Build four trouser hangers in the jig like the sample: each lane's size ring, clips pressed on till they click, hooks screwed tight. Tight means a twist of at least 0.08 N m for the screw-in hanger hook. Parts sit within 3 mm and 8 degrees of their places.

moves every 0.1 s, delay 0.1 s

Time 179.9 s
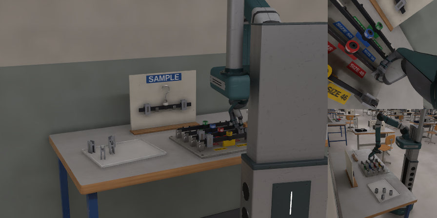C513 R590631701523597490465518592016t516530624i522561625m504562625e592486678

Rt500497500i500503500m500503500
Rt500495500i500506500m500506500
Rt500486500i500516500m500513500
Rt500490500i500512500
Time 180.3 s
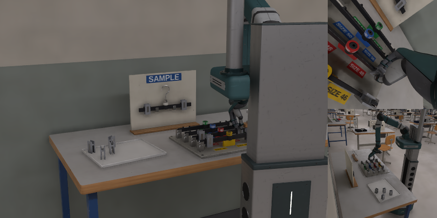C513 R590630701523597490465518592026t516526624i522566625m504567625e592486678

hold
Ri499501500
hold
R500497500
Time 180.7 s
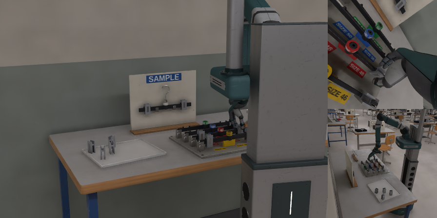C513 R590630701523597490465518592044t516517624i521576625m504576625e592486678

R500487500
R501478502501502501500
R502481508504513507500
R504489514508522512500
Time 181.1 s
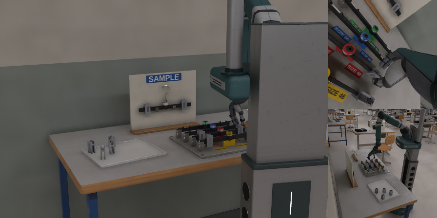C513 R590624703518598491472514595044t516517624i521576626m504576625e593480675

R504496516509524514500
R504500513508520513500
R503505507505511507500
R501509502
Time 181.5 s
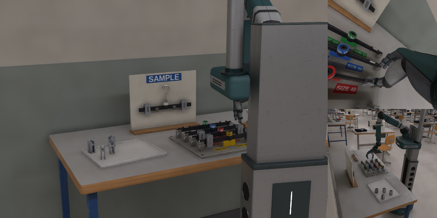C513 R591623708500600500498500600044t516517624i521576626m504576625e595482676

R500510500
R500508500500500500500
R501508500
R501509500t500500501
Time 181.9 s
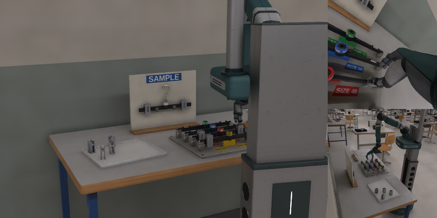C513 R591626708500600500498500600044t516518624i521576626m504576625e595486678

R500511500
R500512500t499500501
R500512499
R500512499
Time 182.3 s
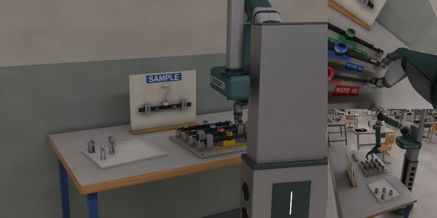C513 R591627708500600498498502600044t516517624i521576626m504576625e595486678

Rt499500501
R500512499
hold
Rt498500501
R500511500
R500505500t497500502
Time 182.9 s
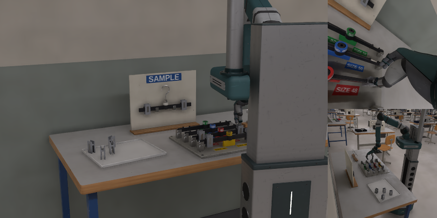C513 R591627708500600498499502600043t516518624i521576626m504576625e595486678

R500498500
R499488500502500501500t496499501
R498481500501503503500
R494482504497512509500t500500499
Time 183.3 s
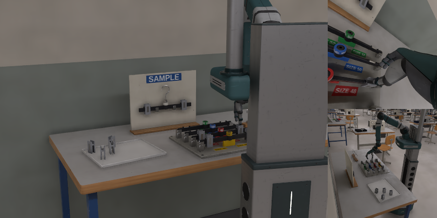C513 R591622709498600499501501600044t513517626i521576626m504576625e595481676

R490489508493521515500t502500499
R488495510491525517500
R488497510491526517500
R488498509491527516500
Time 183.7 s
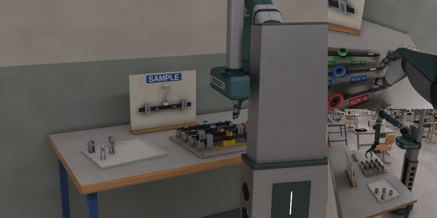C513 R585619712473596492533517593044t515518625i521576626m504576625e594477674

R488498509490528515500
R488499508490528514500
R488499508490527512500
R488498508490527511500
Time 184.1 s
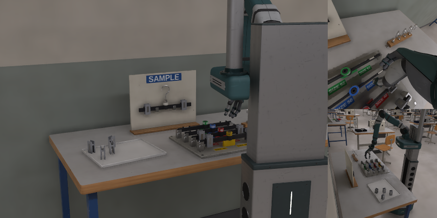C513 R579618716450587495562539568044t515517625i521576626m504576625e591477673

R488498508490528510500
R487499507491528509500
R487499507491528508500
R487498508490528507500
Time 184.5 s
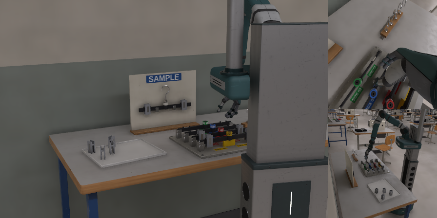C513 R573617720439579507576556532044t515517625i521576626m504576625e587477673

R486498508490528506500
R485498507490528504500
R485497507490528503500
R485497507491529502500
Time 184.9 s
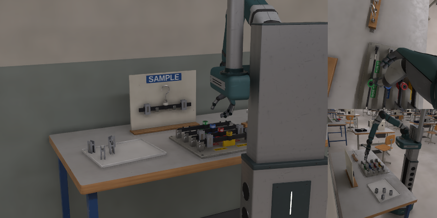C513 R566616724440577522577563489044t515517625i521576626m504576625e582478673

R485498507492527501500
R487498506493523500500
R490498505494518499500
R495499503497510499500
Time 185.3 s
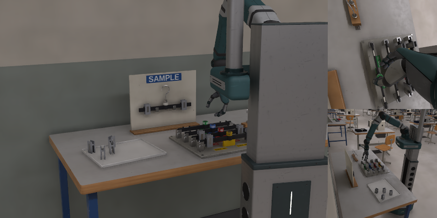C513 R561615727450580534567561457044t515517625i521576626m504576625e578481673

R498500501499503500500
R500500500
hold
R501500500 B500500502
B501500506
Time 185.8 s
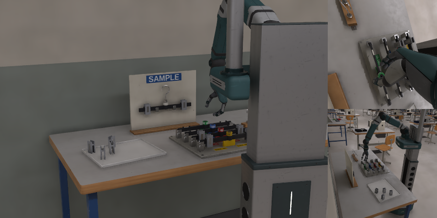C513 R561615727451580534565560454044t515517625i521576626m504576625e577481673

B503500515
B506500526
R499500500 B508500536
B510500544
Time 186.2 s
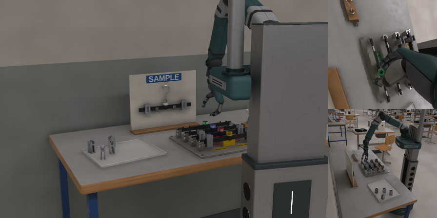C513 R553615726449580532568560458044t515517625i521576626m504576625e571481674

R499500499 B511501552
B513501560
R499500500 B515501566
B516501571
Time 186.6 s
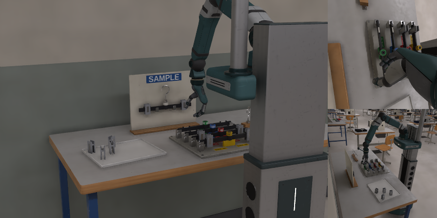C513 R529615722444580523574560470044t515517625i521576626m504576625e554481673

B516501576
B517501578
B518501580
B518501581
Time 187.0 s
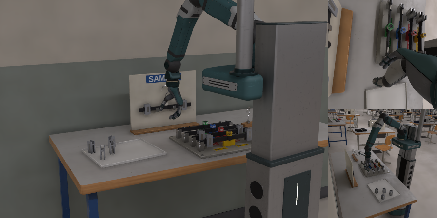C513 R497615709441580509579560488044t515517625i521576626m504576625e533481667

B517501579
R500500499 B516501576
B516501572
B515501568
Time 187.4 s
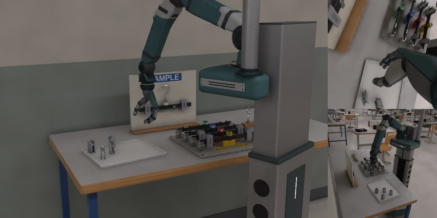C513 R469615689440580495580560507044t515517625i521576626m504576625e514481657

B513501562
B512501554
R501499500 B511501546
B508501538
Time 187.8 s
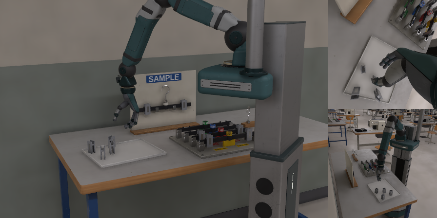C513 R451615669442580484577560521044t515517625i521576626m504576625e501481646

R500500501 B506501528
R501499501 B504501518
B502501508
R501500502
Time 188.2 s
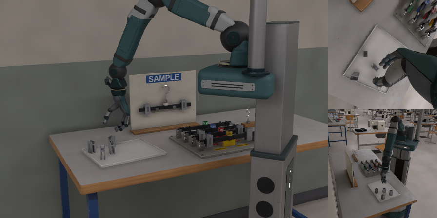C513 R444615660443580480575560527044t515517625i521576626m504576625e498481642

R501500501
hold
hold
R500500500
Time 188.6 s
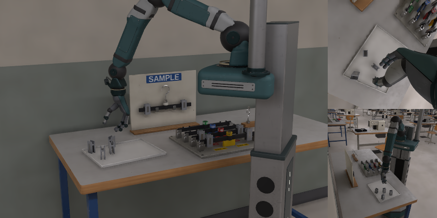C513 R444615660443580480575560527044t515517625i521576626m504576625e498481643

hold
hold
hold
R500513499
R500525499
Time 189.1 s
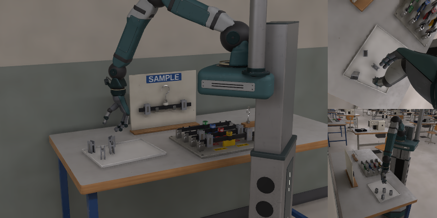C513 R445617660443580480575560527044t515517625i521576626m504576625e497482643

R500531499500501500500
R499530499
R500528499
R501525500
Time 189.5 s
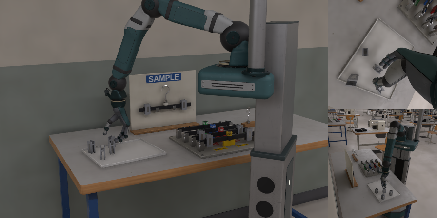C513 R444630660443580480576560526044t515517625i521576626m504576625e493493644

R501520501
R501514500
R500507500
hold
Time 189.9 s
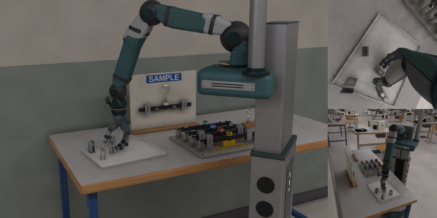C513 R444636660443580480575560526044t515517625i521576626m504576625e491499645

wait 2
Rt500506500i500495500m500495500
hold
Ri500495500m500495500
Rt500505500i500494500m500495500
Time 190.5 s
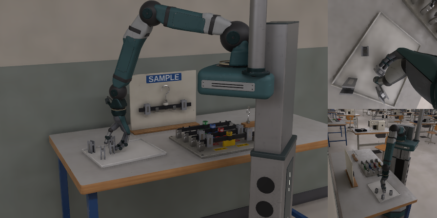C513 R444636660443580480575560526034t515523625i521571626m504571625e491498645

Rt500505500i500494500m500495500
Rt500505500i500494500m500495500
Rt500506500i500494500m500495500
Rt500506500i500494500m500495500
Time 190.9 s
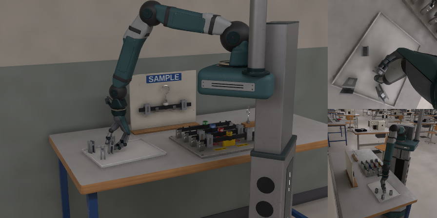C513 R444636660443580480575560526022t515528625i521564626m504565625e491498645

Rt500501500i500494500m500495500
Rt500503499i500497499m499500500
Rt501510497i500494498m500499499
Rt502519494i500491496m500497498
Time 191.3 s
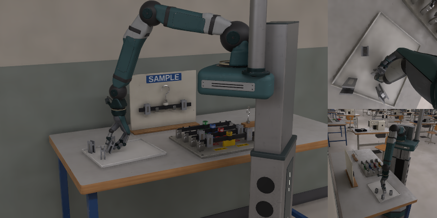C513 R444636660443580480575560526018t515530625i521562626m504563625e491498645

Rt502521493i499487495m500494497
hold
R500496500i499486495m500494498
R500487500
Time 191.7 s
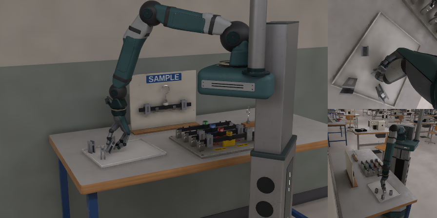C513 R444636660443580480575560526015t515532624i521562625m504563625e491498645

R500476500
R500467500
R506463503500496501500
R517461507501490502500
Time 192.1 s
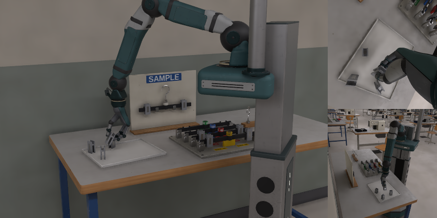C513 R445623660443579479574561528015t515532624i521562625m504563625e495487644

R529468513502483504500
R538484517504478505500
R543496519505476505500
R544499519506475504500
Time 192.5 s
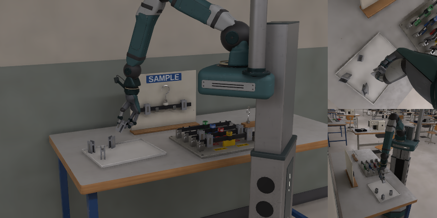C513 R461614666446577467558563552015t515532624i521562625m504563625e505474649

R545500519507475503500
R545500519508476503500
R545500519509477502500
R544499519510477501500
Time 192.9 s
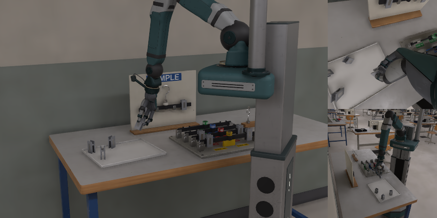C513 R481614674457580458532557576015t515532624i521562625m504563625e514471658

R544499518511477500500
R545499518512477499500
R545499518513478498500
R545500518513479496500
